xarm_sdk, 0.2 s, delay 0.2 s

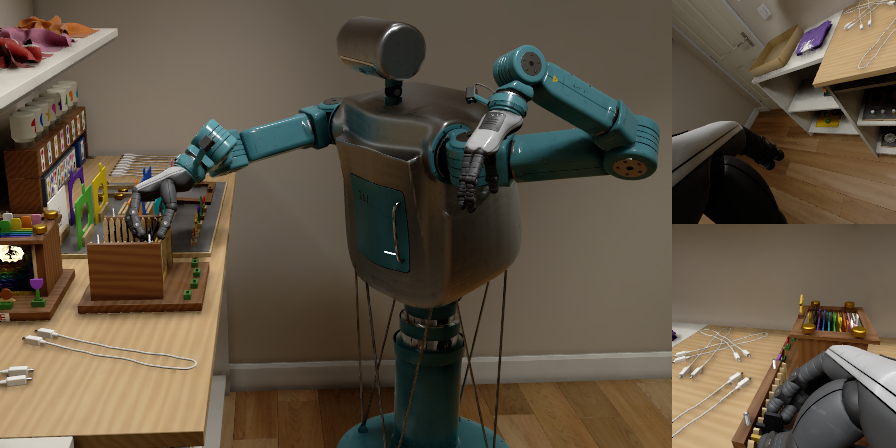R 707 49 138, 36 57 -74, 83 -56 -2, 18, tips 14 27 125, 24 60 126, 7 61 125. L 297 469 246, 0 0 -100, -91 -42 0, 96, tips 15 12 123, 21 -106 124, 4 -106 125. Base. Camera 1285 1535 638, -53 -80 -30, -84 55 1
right.set_servo_cartesian([706.5, 48.6, 138.0, -178.5, -42.5, 55.2])
right.set_gripper_position(159)
right.move_thumb(14.2, 27.5, 124.9)
right.move_index(23.7, 60.0, 125.6)
right.move_middle(6.6, 60.7, 125.1)
left.set_servo_cartesian([297.0, 469.5, 245.6, 179.9, 0.0, -65.0])
left.set_gripper_position(850)
left.move_thumb(15.2, 12.0, 123.1)
left.move_index(21.2, -105.7, 124.2)
left.move_middle(4.1, -106.2, 125.3)
base.move(0.0, 0.0, 0.0)

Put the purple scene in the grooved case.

right.set_servo_cartesian([706.7, 48.4, 138.2, -178.5, -42.5, 55.2])
right.set_gripper_position(120)
right.move_thumb(14.8, 32.2, 124.4)
right.move_index(23.7, 60.8, 125.6)
right.move_middle(6.6, 60.8, 125.1)
left.set_servo_cartesian([296.7, 469.4, 245.5, 179.9, 0.0, -65.0])
